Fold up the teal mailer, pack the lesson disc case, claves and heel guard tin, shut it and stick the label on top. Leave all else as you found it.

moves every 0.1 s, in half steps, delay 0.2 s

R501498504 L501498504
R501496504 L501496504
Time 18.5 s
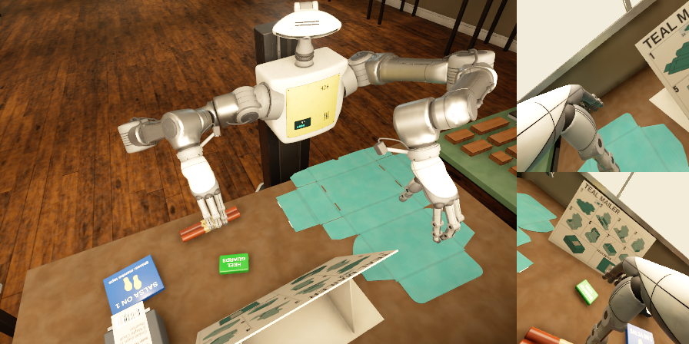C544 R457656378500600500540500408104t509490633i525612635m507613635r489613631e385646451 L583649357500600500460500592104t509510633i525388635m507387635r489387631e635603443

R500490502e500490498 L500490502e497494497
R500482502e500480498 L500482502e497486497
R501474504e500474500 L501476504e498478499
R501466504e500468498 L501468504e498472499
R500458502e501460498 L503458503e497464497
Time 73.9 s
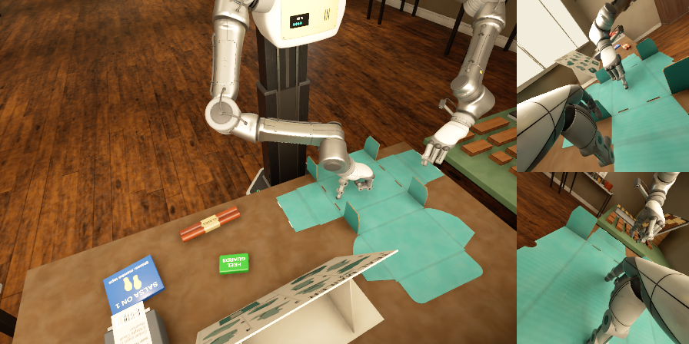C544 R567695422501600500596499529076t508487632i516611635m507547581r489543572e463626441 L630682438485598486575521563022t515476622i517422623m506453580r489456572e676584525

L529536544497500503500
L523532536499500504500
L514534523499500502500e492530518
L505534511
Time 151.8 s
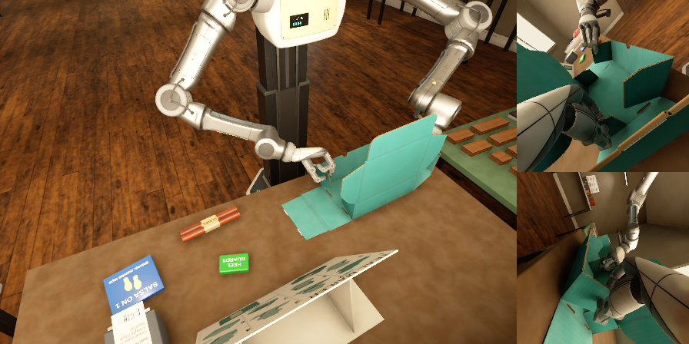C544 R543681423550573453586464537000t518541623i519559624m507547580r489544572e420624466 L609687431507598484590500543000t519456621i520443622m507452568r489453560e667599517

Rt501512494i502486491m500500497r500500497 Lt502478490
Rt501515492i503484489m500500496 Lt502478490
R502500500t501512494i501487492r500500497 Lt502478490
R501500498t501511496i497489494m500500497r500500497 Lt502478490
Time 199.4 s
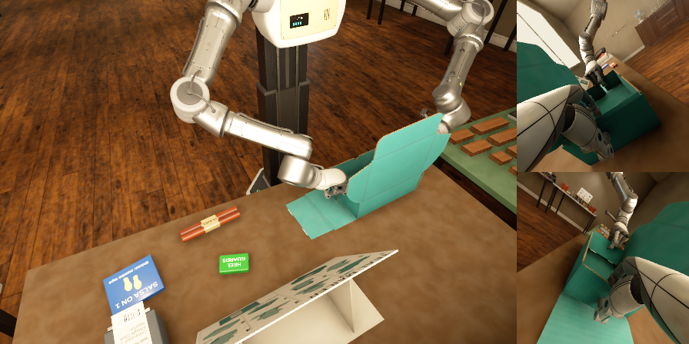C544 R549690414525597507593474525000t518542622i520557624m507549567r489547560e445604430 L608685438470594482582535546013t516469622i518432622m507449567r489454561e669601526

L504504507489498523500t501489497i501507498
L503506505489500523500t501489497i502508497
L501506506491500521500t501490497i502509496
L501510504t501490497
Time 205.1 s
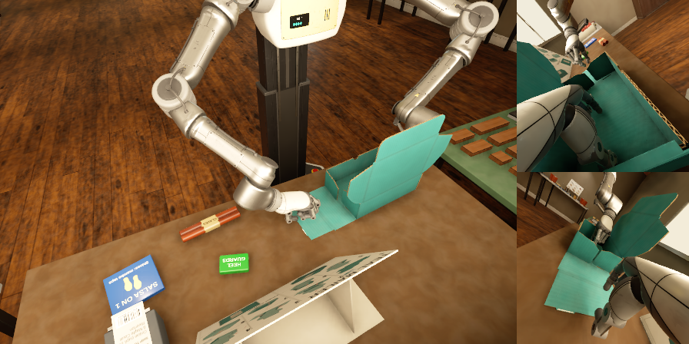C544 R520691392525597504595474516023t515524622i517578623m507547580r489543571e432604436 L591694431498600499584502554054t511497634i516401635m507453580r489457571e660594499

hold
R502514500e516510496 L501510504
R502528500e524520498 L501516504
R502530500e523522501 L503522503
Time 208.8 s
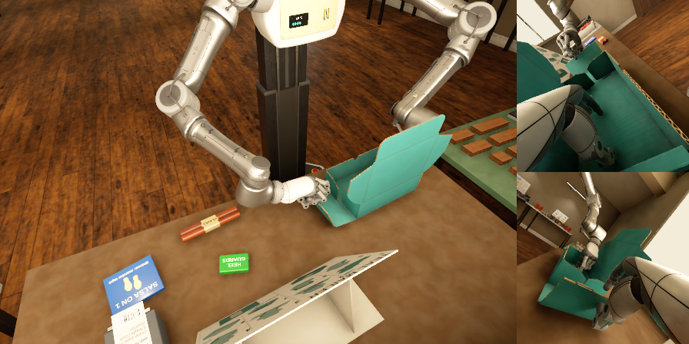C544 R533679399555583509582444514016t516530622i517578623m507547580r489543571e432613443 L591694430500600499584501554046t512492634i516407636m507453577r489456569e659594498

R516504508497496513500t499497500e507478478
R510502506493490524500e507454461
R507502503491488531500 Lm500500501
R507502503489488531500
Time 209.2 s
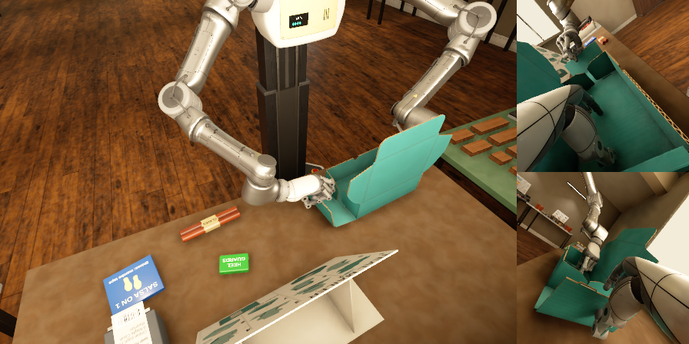C544 R536680401552585509584447516024t515523622i517578623m507547580r489543571e433612442 L591694430500600499584501554046t512492634i516407636m507453578r489456570e659594498

R505500503489488531500t500502500
R505500503491488533500t500503500
R504502501491488533500
R507502503491488531500t501504499e535452459
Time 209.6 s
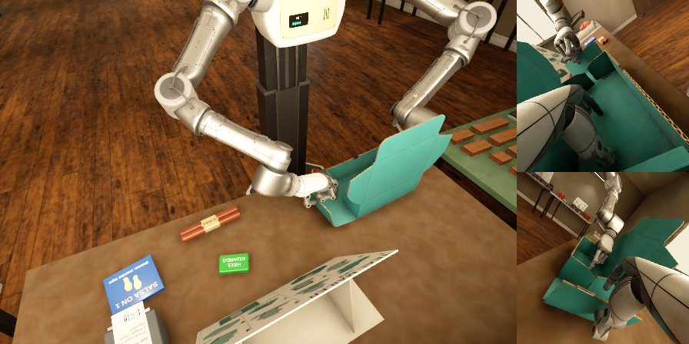C544 R536681401529596506592471528025t515522623i517578623m507547580r489543571e437599431 L591694430500600499584501554046t512492634i516407636m507453579r489456570e659594498

R507502503489488531500
R507500503489488531500
R507502503489488533500t501503500
R505502503491490531500
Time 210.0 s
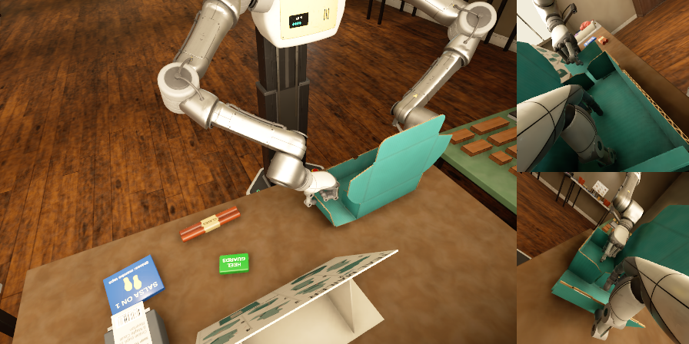C544 R535682401506600500593494537023t515523622i517578623m507547580r489543571e444590423 L591694430500600499584501554046t512492634i516407636m507453579r489456570e659594498

R504500501494494520500
hold
hold
hold
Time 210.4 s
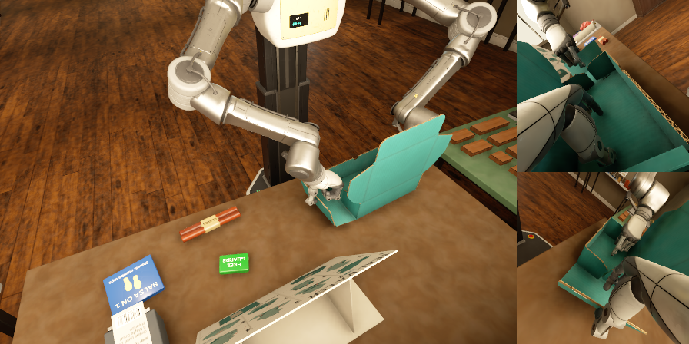C544 R535683401489599495590512542023t515524622i517578623m507547580r489543571e450587420 L591694430500600499584501554046t512492634i516407636m507453579r489456570e659594498

Rt500501500i500497500
Ri501495500
Rt500500499
Ri501495500
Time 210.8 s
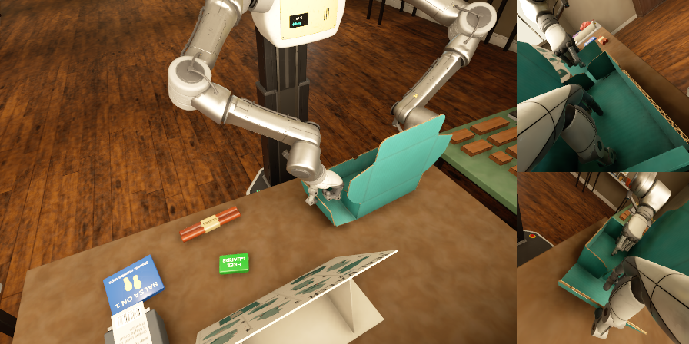C544 R535683401489599495590512542022t515524623i517577624m507547580r489543571e450587420 L591694430500600499584501554046t512492634i516407636m507453579r489456570e659594498

Rt500501500i500495500
Rt500501500i500495500
Ri500495500
Rt500501500i501495500
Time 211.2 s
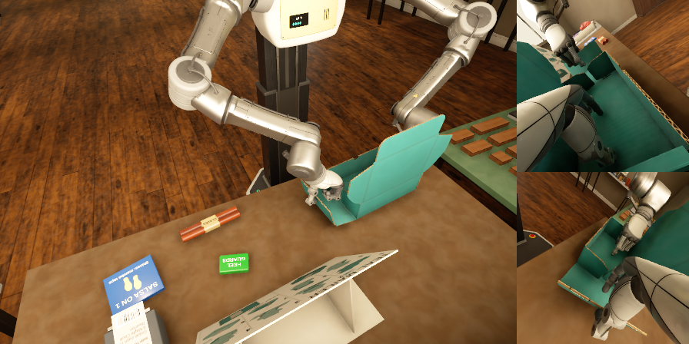C544 R535683401489599495590512542020t515522622i518570624m507547580r489543571e450587420 L591694430500600499584501554046t512492634i516407636m507453579r489456570e659594498

Ri501495500
Ri500495500
Ri500495500
Ri500495500
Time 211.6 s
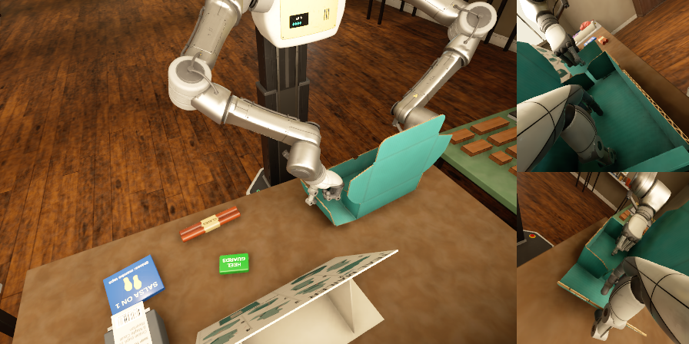C544 R535683401489599495590512542018t515522623i519565624m507547580r489543571e450587420 L591694430500600499584501554046t512492634i516407636m507453579r489456570e659594498

Ri501495500
Ri501495500
Ri500499499
Rt500505499i500497498r500500499
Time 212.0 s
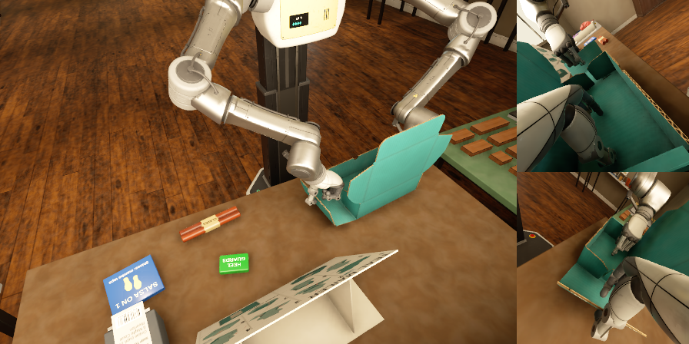C544 R535683401489599495590512542015t515522623i519559624m507547580r489543571e450587420 L591694430500600499584501554046t512492634i516407636m507453579r489456570e659594498

Rt501510498i501494496m500500497r500500497
Rt501514497i502491495
Rt501512498m500500496r500500497
Rt500511498i501493498m500500497r500500497
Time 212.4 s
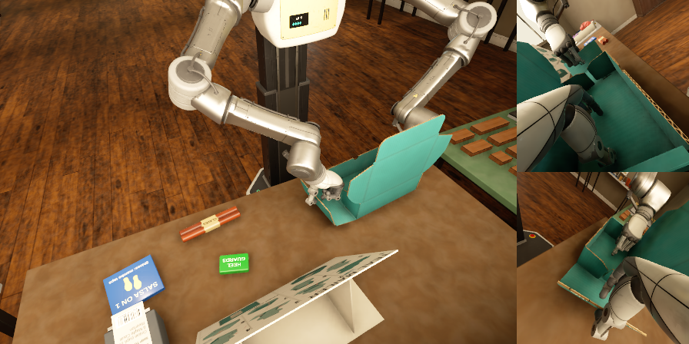C544 R535683401489599495590512542012t515524622i520556622m507547579r489543570e450587420 L591694430500600499584501554046t512492634i516407636m507453579r489456570e659594498

Rt500509498m500500497r500500497
Rt501510498i501494498m500500497r500500497
Rt500511498i501493497m500500497r500501497
Rt501511498m500500497r500501497
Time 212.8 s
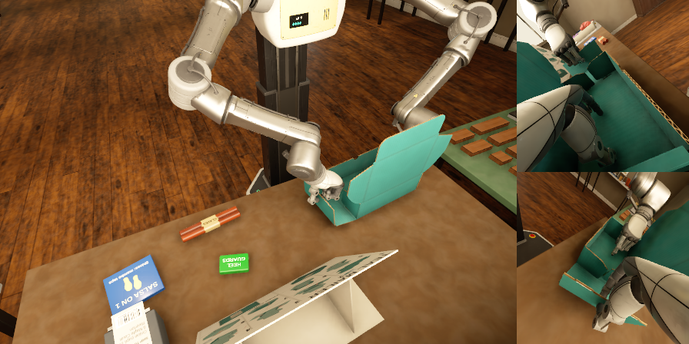C544 R535682401489599495590512542000t517532621i521548619m507547574r489543566e450587420 L591694430500600499584501554046t512492634i516407636m507453579r489456570e659594498

R503492503501500496500t501511497m500500497r500501497
R503474505507500486500t501511497m500500497
R511460510508500484500t501511496i501493495m500501498r500501498
R520456514t500510497m500501498
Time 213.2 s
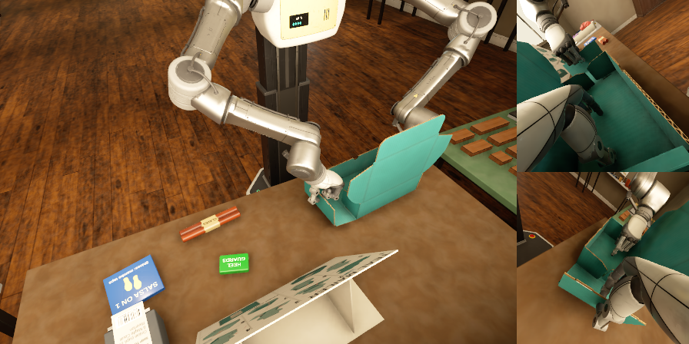C544 R535681401492600496590509543000t517533622i521548621m507547570r489545562e448586421 L591694430500600499584501554046t512492634i516407636m507453579r489456570e659594498

R531456517500500500500t501511496i502492494m500502499r500502499
R542460523497500507500t501511496m500501499
R547466526495500514500t501511496
R552474527492500518500t501511497i502491494e552476477
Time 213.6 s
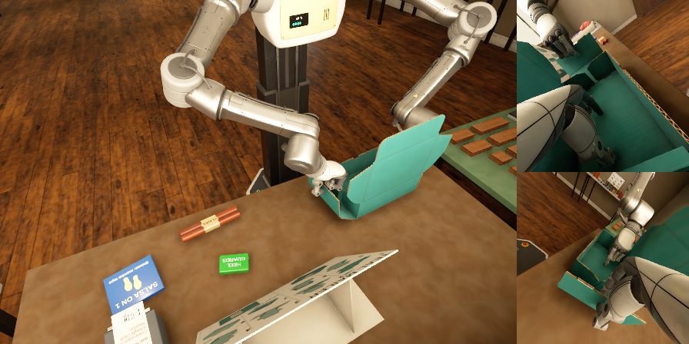C544 R540672404497600498590503543000t517534622i521549621m507548568r489546560e448583420 L591694430500600499584501554046t512492634i516407636m507453579r489456570e659594498

R554480528491500521500t501510497e564478477
R556486530489500523500t501510497
R547490524490500519500t500510497
R526494514t500510497
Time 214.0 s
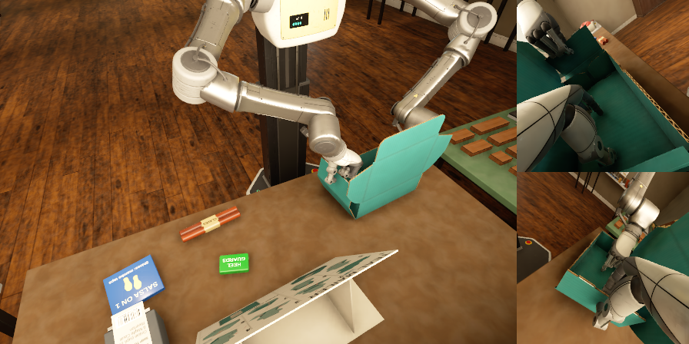C544 R550668409484598493589517542000t517534622i521549621m507548568r489547560e460579415 L591694430500600499584501554046t512492634i516407636m507453579r489456570e659594498

Rt500510497
R500496502t500511496
Rt500511496
R502500501t500510496
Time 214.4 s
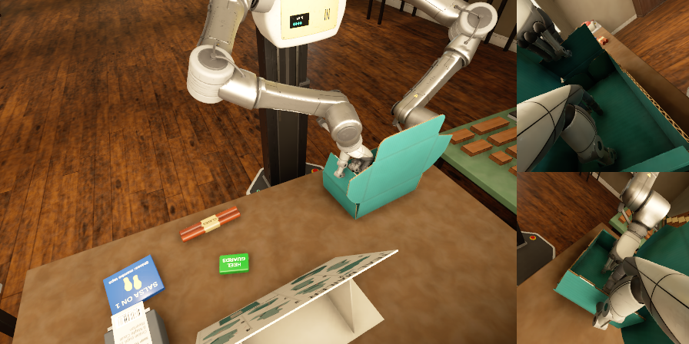C544 R554667412478597490588524542000t517534622i521549621m507549568r489547560e464579415 L591694430500600499584501554046t512492634i516407636m507453579r489456570e659594498

R502500501t500510496
Rt500510497i502491493
Rt500510497
Rt500506498i501494496
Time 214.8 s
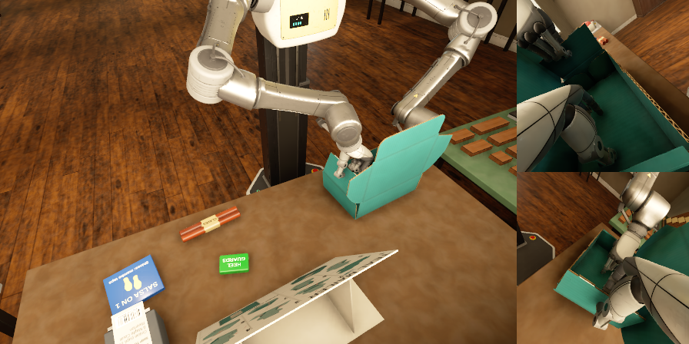C544 R554667412478597490588524542000t517534622i521548621m507549567r489547560e464579415 L591694430500600499584501554046t512492634i516407636m507453579r489456570e659594498

R502496501t500501500i500499500
Rt500499500i500500501
R502496501i500501500
Rt500500499
Rt500499500i500501500
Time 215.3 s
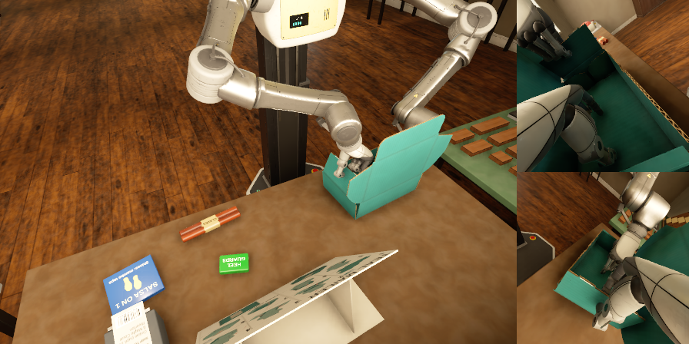C544 R554667412478597490588524542000t517532623i521550622m507549568r489547560e464579415 L591694430500600499584501554046t512492634i516407636m507453579r489456570e659594498

Rt499496500i499504501
Rt499492499i498511501m500499505r500498504
Rt498488499i497518501m500498508r500499505
Rt498485499i497520501m500499505r500499506
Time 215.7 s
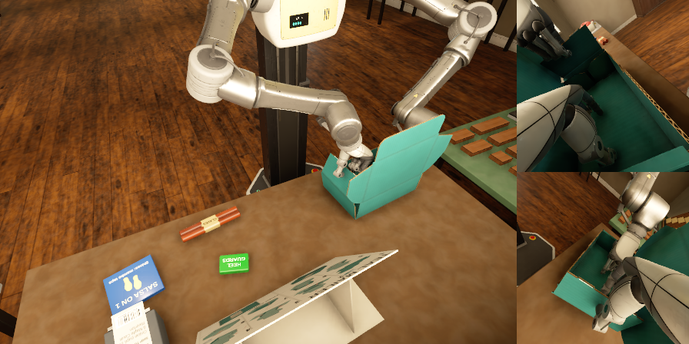C544 R554667412478597489588524542007t516528622i520554622m507548568r489546561e464579415 L591694431500600499584501554046t512492634i516407636m507453579r489456570e659594498

Rt497483504i497518501m500498505r500499506
Rt496481507i498515500m500500505r500499505
Rt497486506i499510500m500500506r500498504
Rt499493502
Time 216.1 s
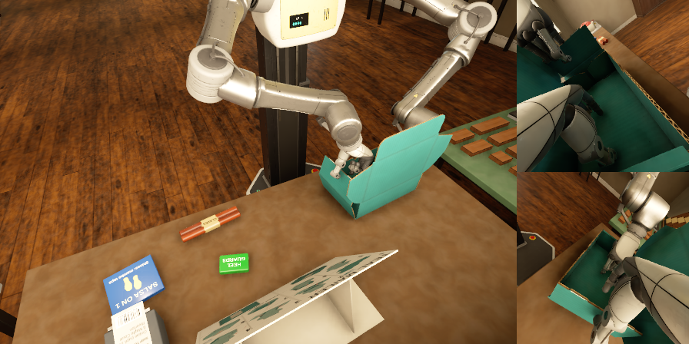C544 R554667412478597489588524542038t512508626i517577624m507546577r489544569e464579415 L591694431500600499584501554046t512492634i516407636m507453579r489456570e659594498

Rt499495500
Rr500500501
R500496500
R500482500
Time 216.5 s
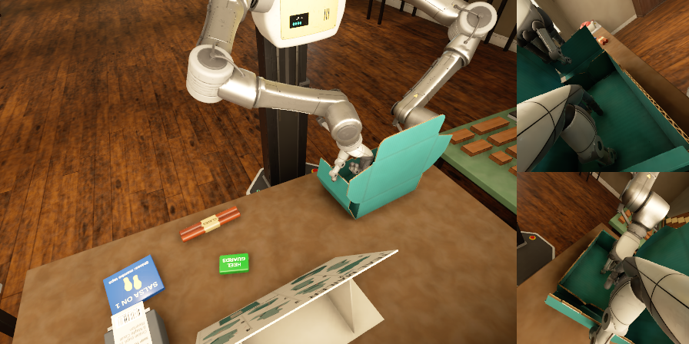C544 R554667412478597489588524542051t511498628i516583623m507547580r489543571e464579415 L591694430500600499584501554046t512492634i516407636m507453579r489456570e659594498

R498466499501500498500
R488450493505502488500
R474452488509504479500t501507502
R463472482512504472500t502512502
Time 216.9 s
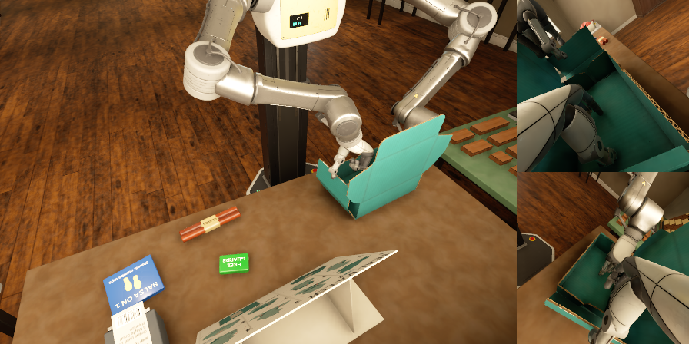C544 R554662412480597490588522542052t510497628i516583623m507547580r489543572e463577414 L591694431500600499584501554046t512492634i516407636m507453579r489456570e659594498

R456496480515504468500t502513501
R453504476516506465500t502510498
R453506476516506465500
R453508476514506466500t501504497
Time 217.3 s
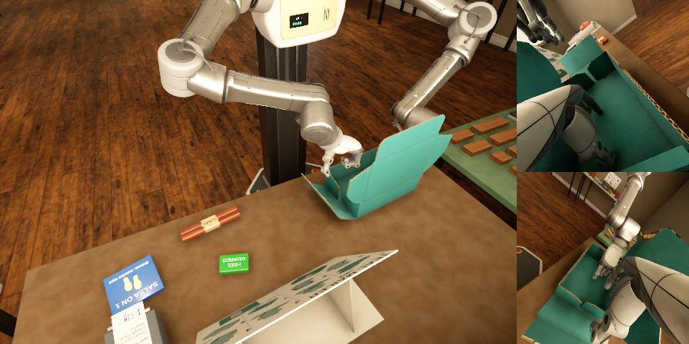C544 R545657407504600501592496539038t512510629i516583623m507547580r489543572e444577420 L591694431500600499584501554046t512492634i516407636m507453579r489456570e659594498

R448512473514506466500
R439520467514506466500t501503498
R430526463513506466500t501503497e462562546
R430528463513508468500t501503497e475560541
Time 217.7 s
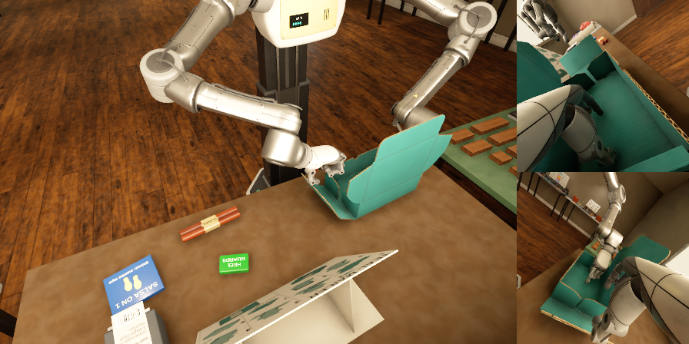C544 R535659402529595510589469534034t513514626i516583623m507547580r489543572e431587429 L591694431500600499584501554046t512492634i516407636m507453579r489456570e659594498

R437526468512506472500t501503497e486556536
R451522475509504477500e498546525
R468516485506504484500
R486508493
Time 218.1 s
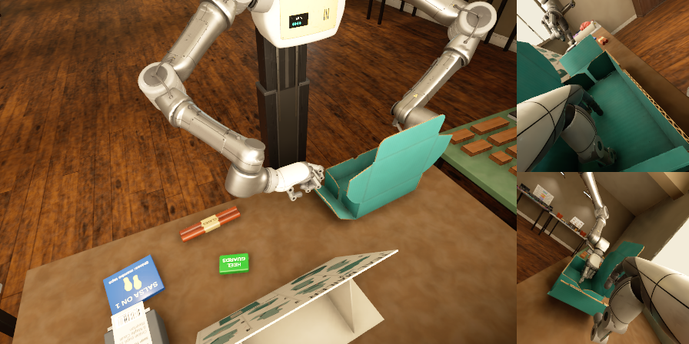C544 R523663395547587515582450527031t514518623i516583623m507547580r489543572e427595435 L591694430500600499584501553046t512492634i516407636m507453579r489456570e659594498

hold
hold
hold
hold
R504502501
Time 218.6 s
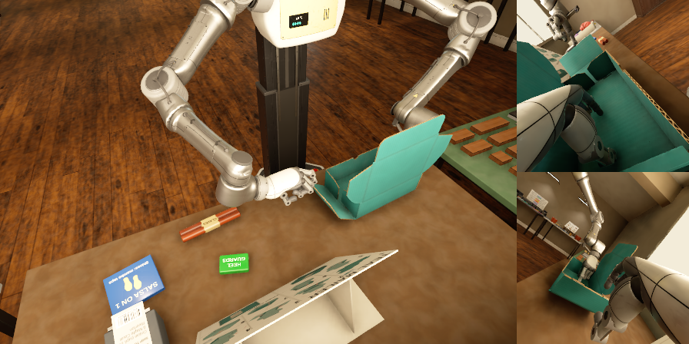C544 R520664394552584516580446525030t514518622i516583623m507547580r489543572e427599437 L591694430500600499584501553046t512492634i516407636m507453579r489456570e659594498

hold
R504502499
hold
hold
R506520507
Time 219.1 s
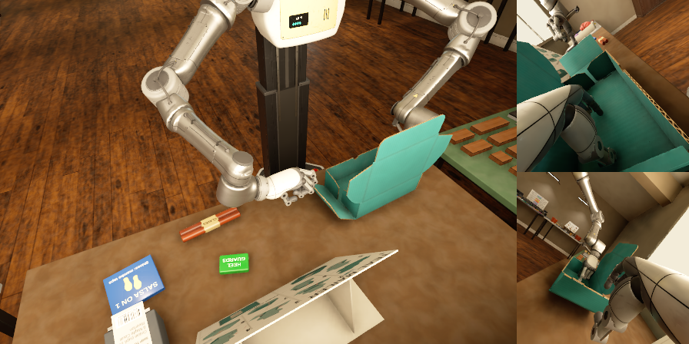C544 R520665394552584516580446525030t514518622i516583623m507547580r489543572e427600437 L591694430500600499584501553046t512492634i516407636m507453579r489456570e659594498

R511542514
R512552516
R514550515
R518550514e523526503
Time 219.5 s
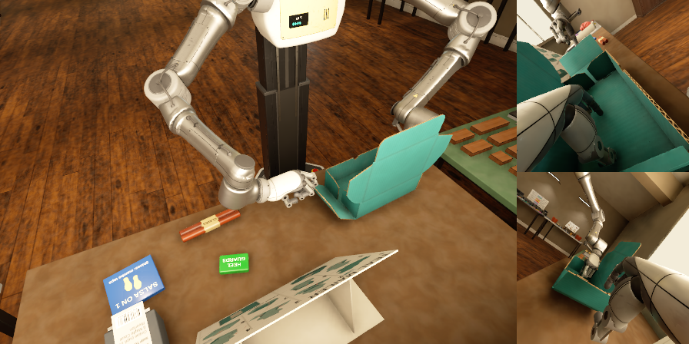C544 R521670396552584516580446525030t514518622i516583623m507547580r489543572e430604438 L591694430500600499585501553046t512492634i516407636m507453579r489456570e659594498

R525548517500500500500e529526499
R533540517501500498500
R538532520503500493500
R544512520503500487500
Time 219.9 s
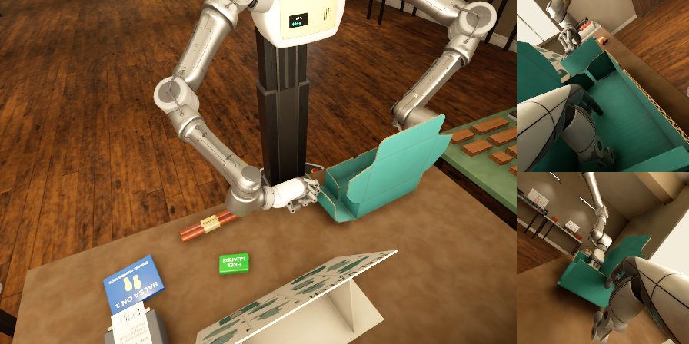C544 R525681399553583517579445525030t514518622i516583623m507547580r489543572e435610439 L591694430500600499585501553046t512492634i516407636m507453579r489456570e659594498

R546498522506500480500
R547492524505500478500
R547490524506500480500e527540520
R549490523505498485500i500500501e530534515
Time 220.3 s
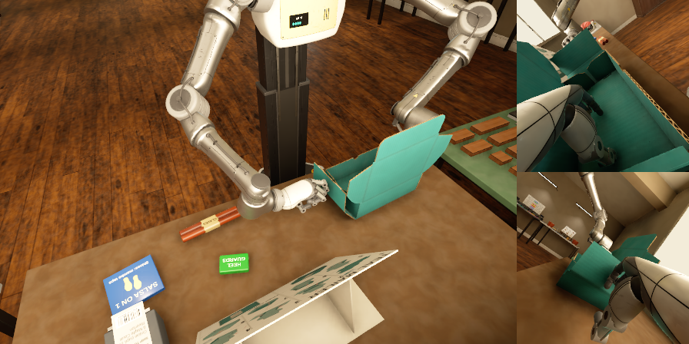C544 R534683403562576520572435523030t514518622i516583623m507547580r489543572e441618442 L591694430500600499584501554046t512492634i516407636m507453579r489456570e659594498

R551490523504494491500
R553490522501492498500
R553492522499492502500i500501500
R553496524496492509500i499502500
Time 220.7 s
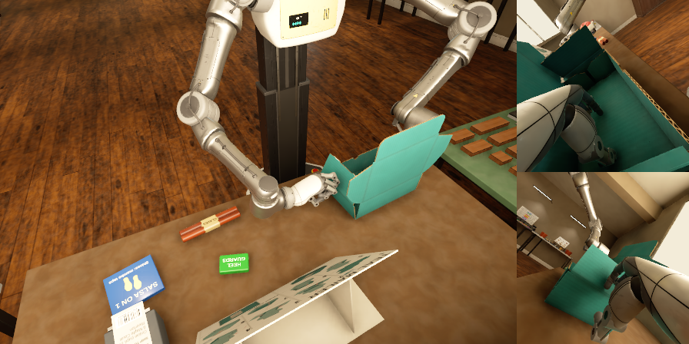C544 R544680408568569524565428523030t514518622i517582624m507547580r489543572e446623444 L591694430500600499584501553046t512492634i516407636m507453579r489456570e659594498

R551498525495494514500
R537502518496496511500i499506502
R516502506
hold
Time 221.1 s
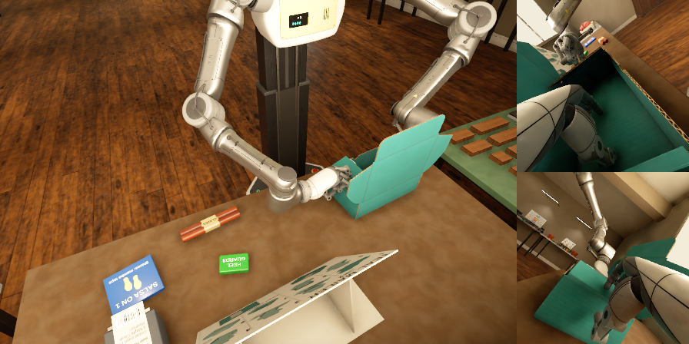C544 R554679413563573525568432528030t514518622i516583623m507547580r489543572e450622441 L591694430500600499585501553046t512492634i516407636m507453579r489456570e659594498

hold
R510504498495494514500t500502500i500497500e510478475
R518510496488490526500t501505500i501493500e519462459
R516516496485492532500i500498500e515456457
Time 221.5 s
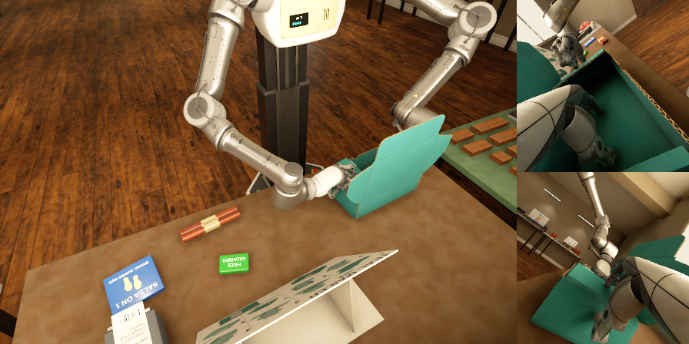C544 R555679413562574526569433528031t514518622i516585624m507547580r489543572e450622441 L591694431500600499584501553046t512492634i516407636m507453579r489456570e659594498

R508520500484496537500t500499500
R504520501484500537500t500503500i501496499m500500499r500500499
R502522501484500535500m500500499r500500498
R502524500484500535500i501495499m499500500r500500497
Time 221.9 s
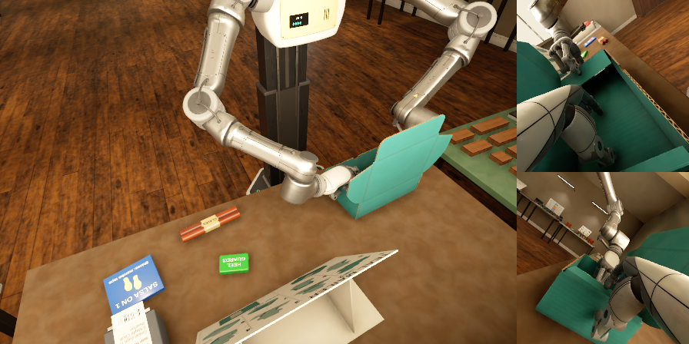C544 R557682413541589519581455538028t515521622i516583624m507547578r489543572e452610431 L591694431500600499585501553046t512492634i516407636m507453579r489456570e659594498

R500524500486500534500t500504499i500494499
R500518500491500523500t500504499m500499502
R500510502t500506499i500496500r500501499
Rt500507499i500496499m500500501
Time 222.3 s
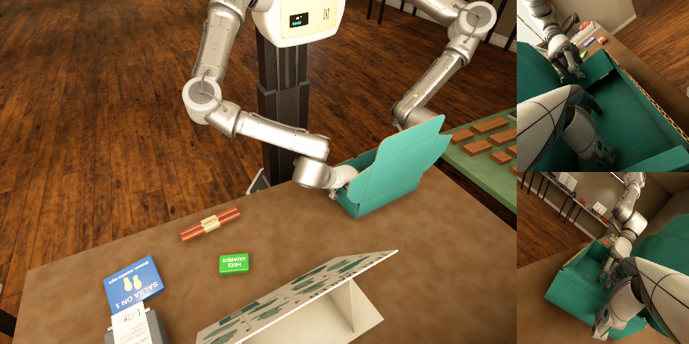C544 R556685412518598508588480542024t515523622i517577622m506548575r489543568e456601425 L591694431500600499585501553046t512492634i516407636m507453579r489456570e659594498

Rt501508499i501495499r500501499
R500500500500500500500t501509499i501494499r500500499 L500500500500500500500
Rt500509499i501493499m500499500
Rt501510498i501492498r500500498
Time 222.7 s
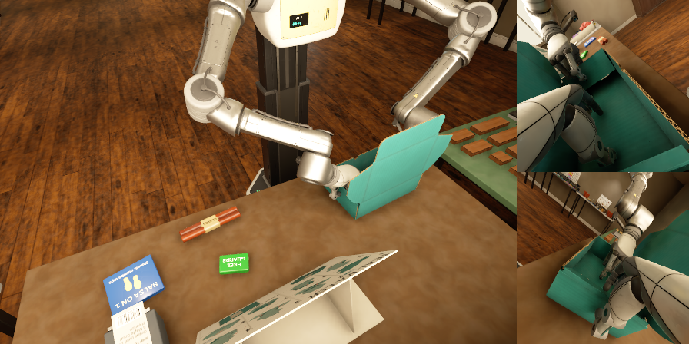C544 R556686412517598507589482543022t515524622i517576623m507548574r489544567e456600424 L591694431500600499585500553046t512492634i516406636m507453579r489456570e659593498

Rt501512498i501492498m500499499
Rt501513497i501492497
Rt501514497i501492498m500499498 Lt500502500i501498500m500500501r500500502
Rt501514496i501492497r500500499
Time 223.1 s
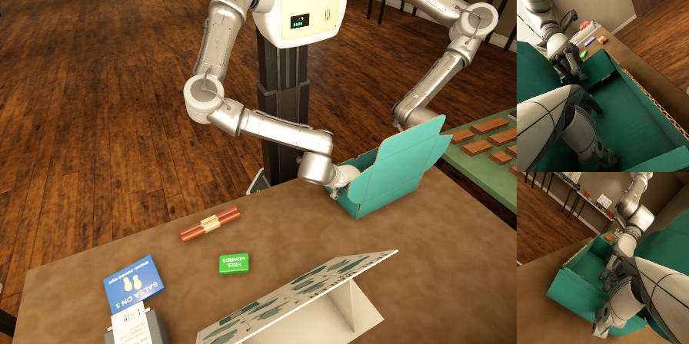C544 R556686412516598507589482543019t516525622i518572622m507548575r489544565e455600424 L591694430500600499585501553052t511496634i516402636m507453579r489456570e659594499

Rt501515496 Lt500502499
R499502504500500502500t501516496i501491497m500499498r500501499 L499502504t499505499i499497499
R497508505495502514500t501516496r500501499 L500512510500500502500
R497512507491502525500t501517495 L502522516501500504500t499505500
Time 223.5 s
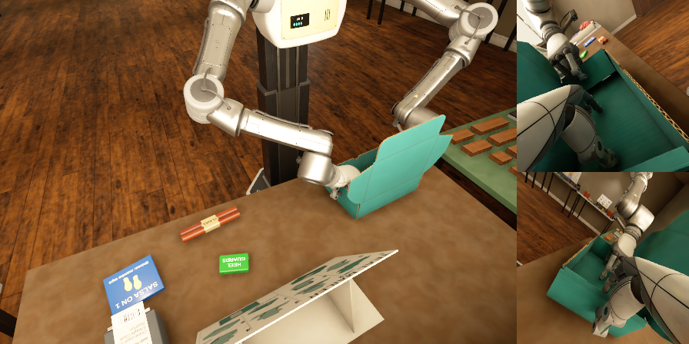C544 R556686412516598507589482543017t516526622i518570622m506549574r489544565e455600424 L591694430500600499585501553054t511497634i517401636m507453580r489456572e659594499

R497514507487502530500t502519495i502490497m500499498r500500499 L504524518i500499500
R497512505485502532500t502519495i502490497
R499510504487502532500t501519495i501490497r500500499 L505524511499498504500
R499510504488500529500t501519494i501488496m500499498e546482485
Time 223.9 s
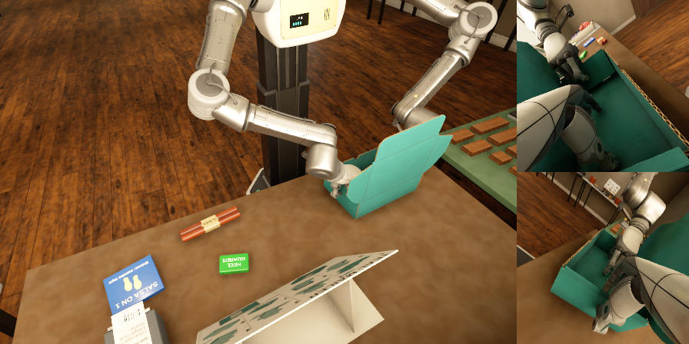C544 R555687412498600498590502543010t517531621i519566621m506550572r489546563e462593420 L591695431500600499585500553059t510500634i515398635m507453580r489456572e659594498

R499508504491500523500t501519494i502488496
R499506504495500514500t501519493i502488495m500499498 Li501500501
R499504504497502507500t501519493i502488495m500499498r500501499
Rt501520493i502487495
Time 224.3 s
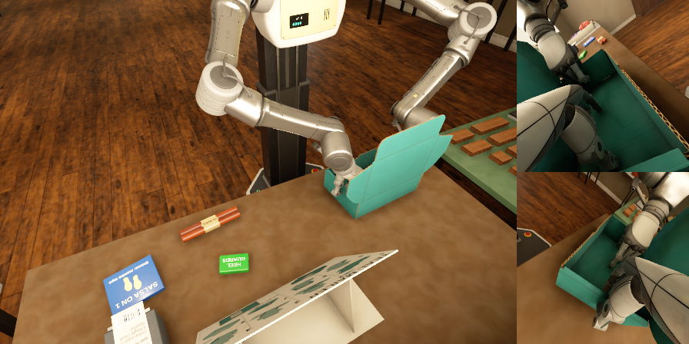C544 R554687411480598491588522542006t517534621i519564621m507549571r489546562e469590417 L591695431500600499585500553059t510500634i516398635m507453580r489456572e659594499

Rt501520492i502486494 L503524512i501499500
Rt502521492i503486494m500500499r500500499 Lt500501500
R499504504500500500500t501519493i502487495 Lt500495500i500503500m500500499r500500499
R497502503505502488500t501516494i502490496m500500499 Lt500490501i500508501m500500496r500500497
